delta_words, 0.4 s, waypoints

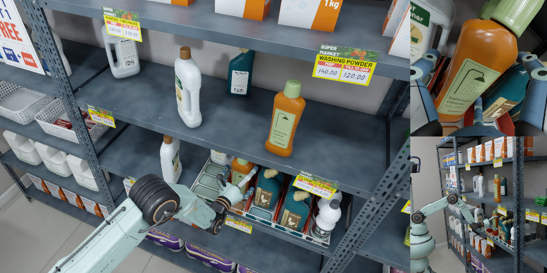R 156 926 750, 56 -1 83, 82 -2 -56, 140, tips 0 -81 143, 64 42 144, -67 38 145. Base. Camera 1071, 0 69 72, 100 0 0

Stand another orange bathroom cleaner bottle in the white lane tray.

R right 0 close 11t500509503i499495502m503499502 B500500500
